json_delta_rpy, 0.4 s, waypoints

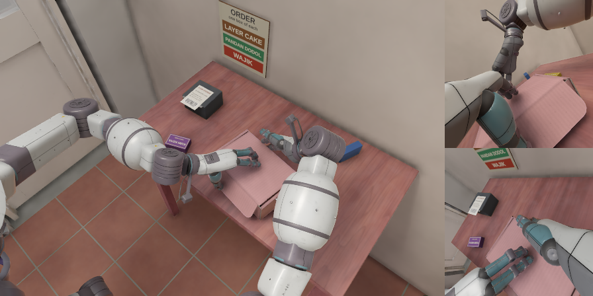R 794 -45 135, -73 42 -54, 68 46 -57, 35, tips 73 128 92, 38 177 120, 6 190 125. L 744 -26 80, 41 -11 -90, -87 24 -43, 119, tips 22 13 151, 30 -130 153, 6 -130 154. Base. Camera 418 -441 964, 33 49 -81, 78 -62 -6

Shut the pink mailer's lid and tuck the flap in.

{"right": {"position": {"x": -1.6, "y": 0.4, "z": 0.1}, "rotation": {"roll": -0.1, "pitch": 0.6, "yaw": 0.1}, "grip": 0.28, "thumb": {"thumb_x": 0.3, "thumb_y": 0.7, "thumb_z": 0.1}, "index": {"index_x": 0.8, "index_y": 0.5, "index_z": -0.1}, "middle": {"middle_x": -1.3, "middle_y": -4.7, "middle_z": 5.2}}, "left": {"position": {"x": 10.3, "y": -7.0, "z": 26.1}, "rotation": {"roll": -0.1, "pitch": 0.3, "yaw": -7.2}, "grip": 0.90, "thumb": {"thumb_x": -2.5, "thumb_y": -6.2, "thumb_z": 1.0}, "index": {"index_x": -0.1, "index_y": 0.0, "index_z": 0.4}, "middle": {"middle_x": 0.1, "middle_y": -0.1, "middle_z": -0.1}}, "base": {"forward": 0.0, "left": 0.1, "turn_left": 0.0}}
